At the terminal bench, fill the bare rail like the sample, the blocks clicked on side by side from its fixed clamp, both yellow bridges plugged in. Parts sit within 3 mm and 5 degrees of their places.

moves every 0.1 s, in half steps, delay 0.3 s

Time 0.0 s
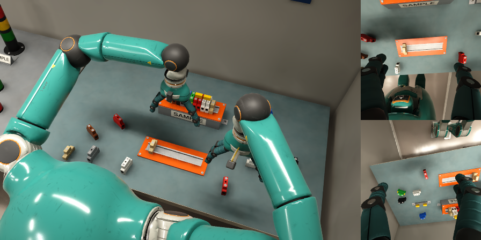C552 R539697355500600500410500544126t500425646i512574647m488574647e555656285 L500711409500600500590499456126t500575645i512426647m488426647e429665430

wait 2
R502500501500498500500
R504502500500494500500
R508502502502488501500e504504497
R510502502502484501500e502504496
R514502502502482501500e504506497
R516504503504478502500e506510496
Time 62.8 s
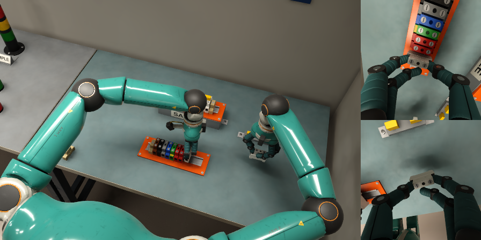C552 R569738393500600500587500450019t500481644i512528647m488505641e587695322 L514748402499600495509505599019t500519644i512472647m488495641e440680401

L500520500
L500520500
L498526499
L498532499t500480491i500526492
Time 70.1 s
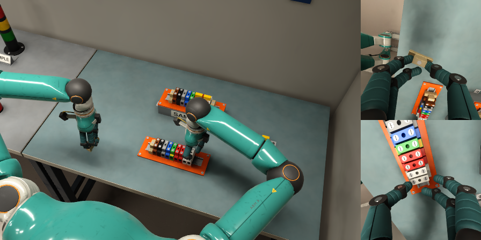C552 R518745400500600504557497582031t500474645i512534648m488511642e572700349 L439738404500600499512501599011t500515645i512479647m488495643e365670399

R565500522498584504500t500509501i500488500m500498502 L622488493t500491497i500516495m500498501e619486518
R558502518496588503500t500504500i500494500m500498500 L621488492500498500500t500492497i500515495
R558502518497588501500t500504500i500495500m500499500 L621486492500498500500i500516495
R558500518498588499500i500498499m500497499 L622486493499496497500t500492497
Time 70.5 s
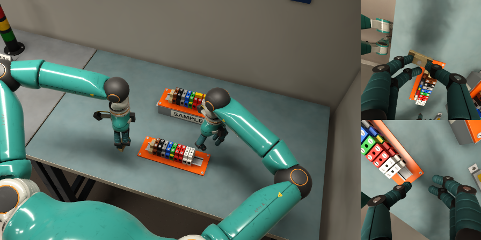C552 R532743405500600502586499550034t500474645i512528646m488522646e575698345 L463735403500600499509501600011t500515645i512479647m488495643e385666405

R556502517497586501500t500508497i500493498m500492498 L622488493m500499501
R555502519497586501500t500502500i500498500m500498500 L622488493501498498500t500493497i500514495
R557502520498588499500t500507498i500494499m500495499e500494500 L621492492501496498500t500493498
R557502520498588499500t500497502i500501501m500504501e498490504 L613514493t500494498i500513496m500499500
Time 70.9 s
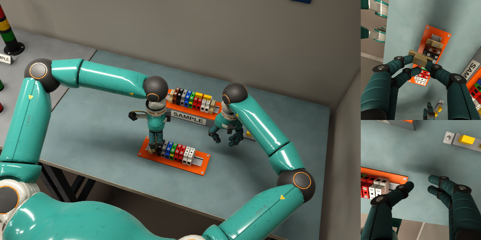C552 R546743409499600500598501478024t500479645i512521646m488519646e577698342 L493732400500600497507503600012t500515645i512479647m488494644e418667405

R558500518498588499500 L600538494i500514496m500499500e602536462
R558500518496588498500 L567562498i500513496e566540476
R555500519497588496500 L532570502501498498500m500499500e534538494
R555504519497588496500t500499500 L509566504m500499500
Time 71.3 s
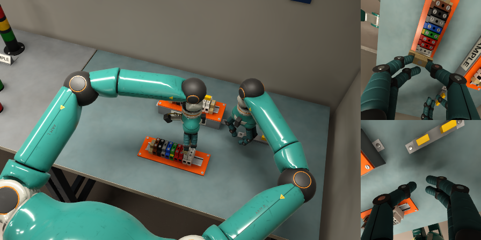C552 R559744413498600498563499422021t500481645i512519646m488518646e577697343 L518735398500600497505503600013t500516646i512480647m488493644e443673397

R557502520497586496500 L501544503t500494498
R563504521497578496500 L500524500i500514495
R565506522497568496500 Lt500493497
R556512517499544497500 Lt500492497
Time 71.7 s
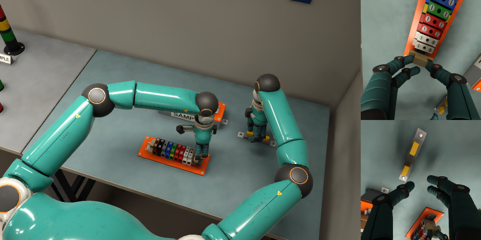C552 R569744417498600496509497400024t500479646i512520646m488520646e575697345 L522747398500600497504503600013t500516646i512480647m488492644e447679396

R539516511501520498500 Lt500491497m500501500
R521510508501506498500 Lt500490496i500515495m500502499
hold
R500500500 L498500499
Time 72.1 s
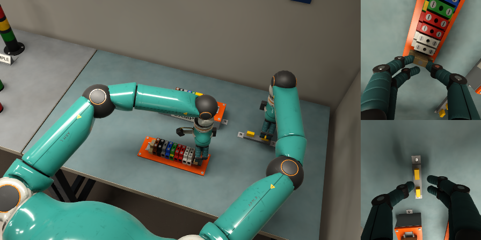C552 R582746421498600495467495406024t500479646i512520646m488520646e571697350 L522749398501600497504503600014t500517646i512480647m488491644e447680396

hold
Lt500489496i500516494m500501500
L495508502501496503500
L489516504500494504500
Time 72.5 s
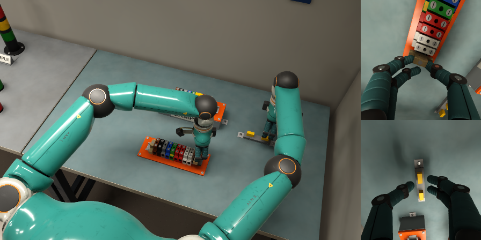C552 R584747421498600495466495406024t500479646i512520646m488520646e569697351 L522749398501600497504503600013t500516645i512480647m488493643e447680396

L489520504501496503500
L494520504t500490496i500514495
L497520501
L500520500t500491497m500499500
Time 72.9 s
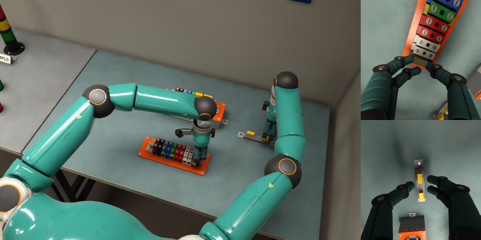C552 R584747421498600495466495406024t500479646i512520646m488520646e570698351 L521752398499600497501503600012t500516645i512480647m488494643e447681397

L500520500
L498526499t500491497i500516495m500500499
L498528499t500489496i500518494m500502499
L498530499t500484494i500517496m500504499
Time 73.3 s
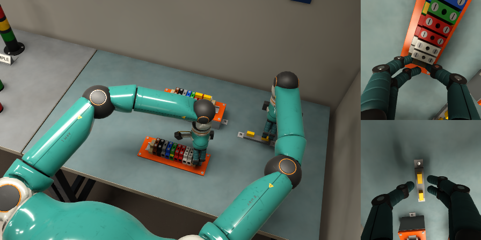C552 R584747421498600496466495406024t500479646i512520646m488520646e570697351 L520755399500600498501502600012t500516645i512480647m488494643e447682397

Lt500482492i500519495m500505498
L496526498t500481491i500520494m500505498
L496512498t500482492
L497498496t500483493i500520495m500501500
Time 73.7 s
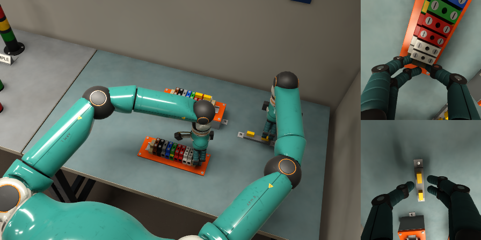C552 R583747421498600496466495406024t500479646i512520646m488520646e570697351 L520755399500600499500501600010t500514644i512479646m488496643e447683397

L497492496
L497490496
L499492497500500500500t500485493i500517494m500498501
Lt500488495i500515495m500495502
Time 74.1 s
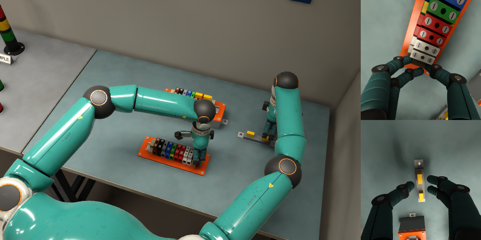C552 R584747421498600495466495406024t500479646i512520646m488520646e570698351 L520755399499600498501502600009t500514645i512479647m488499641e447682397

Lt500491496i500512496m500493502
Lt500493497i500510497m500493503
R498502499 Lt500495498i500507498m500496502
R497516501 Lt500498499i500502499m500502499
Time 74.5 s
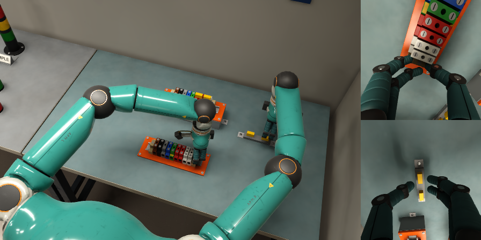C552 R584747421498600495466495406024t500479646i512520646m488520646e570697351 L520754399499600498501502600011t500515645i512479648m488495643e447682397

R496532500500498500500 L497496496t500500499i500499500
R496538500 Lt500501500i500498500m500502499
R497532501500498500500t500504500i500496500m500496500 L499490497t500502500i500496500m500498500
R498526499t500505500 L499468497t500503500i500495500m500496500
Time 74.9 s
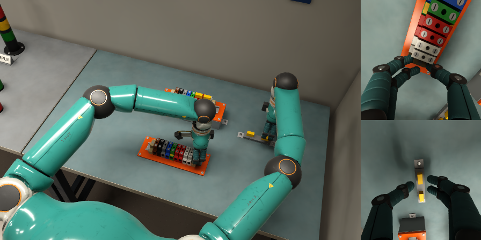C552 R583750421498600495466495406024t500479646i512520646m488520646e570699351 L520754399499600498501502600014t500518646i512479648m488493643e447682397

R500520500t500505500i500496500m500495500 L492448503t500509499i500492499m500485502
R500510500t500505500i500496500m500495500 L461446517i500497499m500484503
Rt500505500i500496500m500496500 L427456532t500503500i500502500m500489503
Rt500505500i500496500m500495500 L406472545t500507500i500496500m500486502
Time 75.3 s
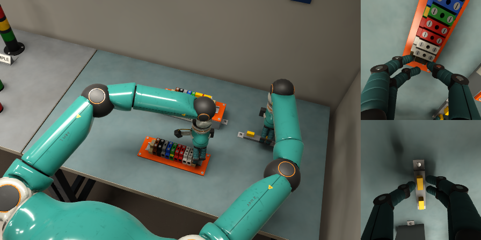C552 R583756421498600495467495406018t500482646i512517646m488517646e570702351 L520750398499600498501502600020t500520646i512475648m488492643e446681397

Ri500496500m500495500 L398488547500500500500
Rt500502499i500499500m500499500 L396496548
R500496500t500506497i500496498m500496498 L398496549500500500500m500496500
R498474499t500511495i500493497m500494497 L398496549m500498500e403488514
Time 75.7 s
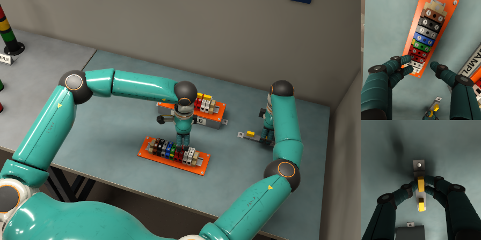C552 R583757421498600495467495406009t500487646i512513647m488513647e570702351 L501741408500600498501502600041t500530646i512471647m488473647e427673405

R492448498m500492497 L398498549502500501500
R463434494t500511495i500492497m500492497 L398496547
R430436485t500510496 L402498545
R406452478 L413498541500500500500
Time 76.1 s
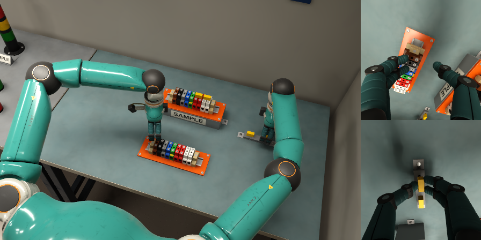C552 R583753421498600495467495406008t500488645i512513646m488512646e570701351 L481740417500600499501501600047t500532645i512468647m488469647e410671408

R393474474499500502500 L427498534
R388488474 L445498527
R388490474 L460498519
R387490473 L480500510
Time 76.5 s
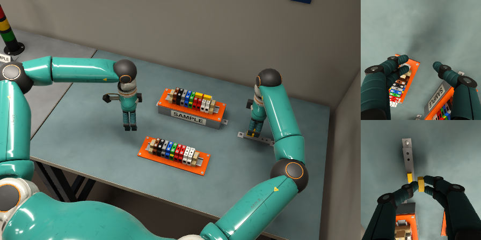C552 R563740417499600495467495406007t500488645i512513646m488512646e573695347 L459740428501600500501500600047t500532645i512468647m488469647e387672408

R387490473500502504500 L494500504
R387490473
R387490473
R390490475
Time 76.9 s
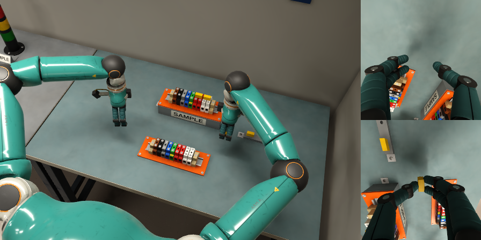C552 R539738411499600496467495406007t500488645i512513646m488512646e572695348 L454740431500600500501500600047t500532645i512468647m488469647e383672407

R396494476
R413502479
R434512485
R464524492
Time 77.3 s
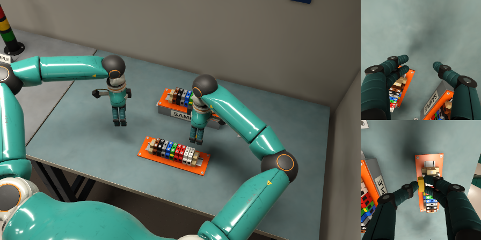C552 R517736407498600496466495406007t500488645i512513646m488512646e567695353 L454740431500600500501500600047t500532645i512468647m488469647e383672407

R488530497499500502500
R500522500
hold
hold
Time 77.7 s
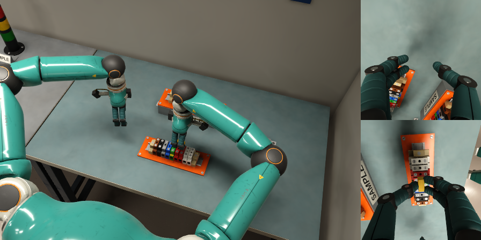C552 R505740404498600496466495406007t500488645i512513646m488512646e561696358 L454740431500600500501500600047t500532645i512468647m488469647e383672407

hold
R500502500497500501500
R500506500494500504500
R500510500494498504500
R500510500
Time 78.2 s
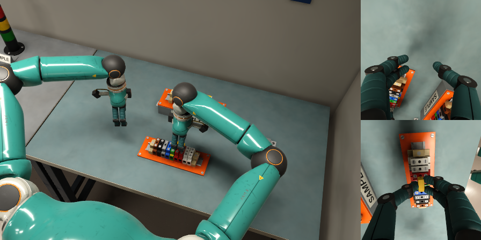C552 R505742404498600495466495406007t500488645i512513646m488512646e562698358 L454739431500600500501500600047t500532645i512468647m488469647e383672407

R500510500499500502500
R500512500
R500512500
R500512500
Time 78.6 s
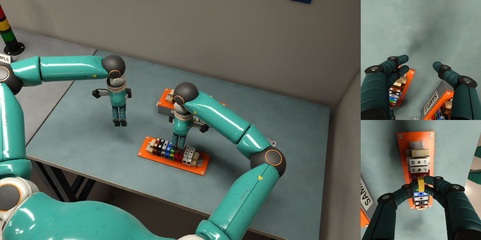C552 R505744404496600492467491406007t500488645i512513646m488512646e562699359 L454740431500600500501500600047t500532645i512468647m488469647e383672407

R500510500
R500510500
R500512500
R500500500
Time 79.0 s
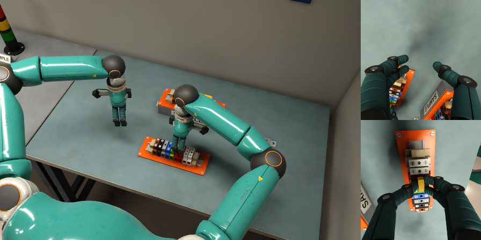C552 R505746404495600492467491406007t500488645i512513646m488512646e562700358 L454739431500600500501500600047t500532645i512468647m488469647e383672407

hold
hold
hold
hold
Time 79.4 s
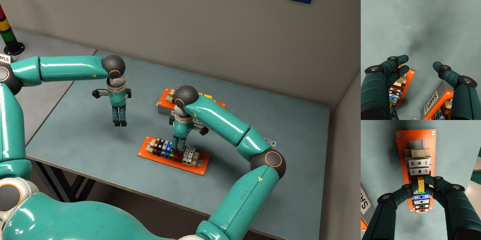C552 R505747404495600492467491406007t500488645i512512646m488512646e562701358 L454740431500600500501500600047t500532645i512468647m488469647e383672407

hold
Rt500508497i500494498m500493497
Rt500503499i500498499m500497499
Rt500499500i500501500m500501500
Rt500498500i500502500m500502500
Rt500497500i500503500m500503500
Rt500498500i500502500
hold
Ri500499500
R500498500t500495500i500502500m500502500
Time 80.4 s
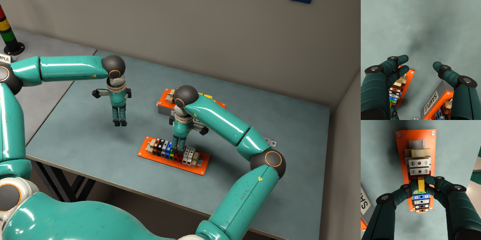C552 R505746404495600492467491406012t500486645i512515646m488515647e562701358 L454739431500600500501500600047t500532645i512468647m488469647e383672407

R507480503t500491500i500504500m500504500
R520460509m500504500
R554466521501500498500t500496500i500503500
R591486532i500502500m500502500
R610502538503500499500t500501500
